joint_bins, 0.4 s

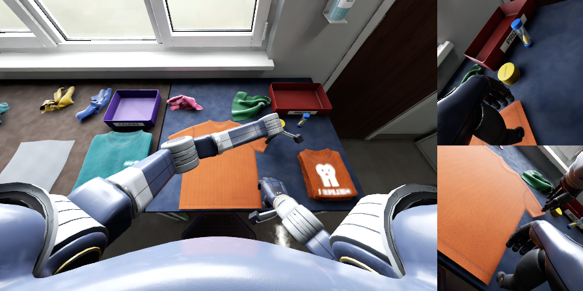R joints -38 -56 4 135 -20 -48 40, 232 -172 45, 0 0 -100, 99 10 0, 45, tips 15 17 124, 21 77 125, 4 77 125, -12 78 122, -27 80 109. L joints -29 55 -57 46 19 -57 45, 501 -241 45, 0 0 -100, -87 50 0, 46, tips 15 -16 124, 21 -77 125, 4 -77 125, -12 -78 122, -28 -80 110. Torso joints 582. Base. Head 0 60. Camera 98 -2 666, 50 0 -87, 0 -100 0

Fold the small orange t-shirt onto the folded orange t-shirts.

138 136 116 117 114 129 136 121 128 128 128 128 128 128 128 128 128 128 128 128 128 128 128 133 120 126 132 126 135 123 123 128 128 128 128 128 128 128 128 128 128 128 128 128 128 128 128 128 128 128 128 128
